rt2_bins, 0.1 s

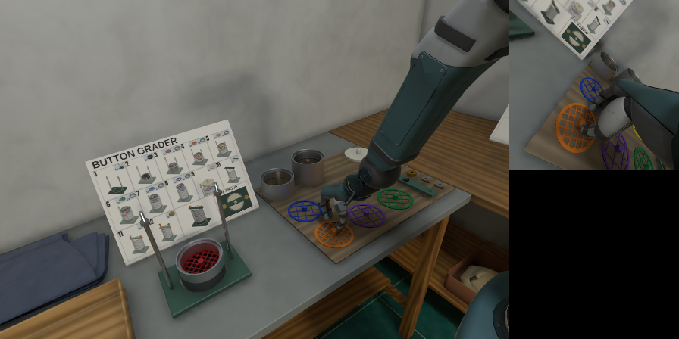R 463 -144 63, 0 0 -100, 93 -37 0, 29, tips 15 25 124, 21 69 126, 4 69 125. Base. Camera 177 376 586, 63 -58 -51, -72 -68 -11

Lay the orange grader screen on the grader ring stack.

0 128 128 121 128 128 128 192 128 131 128 128 124 129 128 125 128 128 128 128
